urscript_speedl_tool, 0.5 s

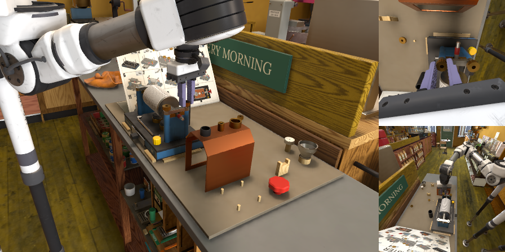R -2 319 785, 1 100 1, -71 1 -71, 22. Base. Camera 494, 1 46 89, 100 -2 0

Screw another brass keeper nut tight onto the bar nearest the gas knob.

speedl(in_tool([0.000, -0.001, 0.000, -0.01, 0.00, 0.28]), a=5)
rq_move(169)
set_base([0.000, 0.000, 0.000])
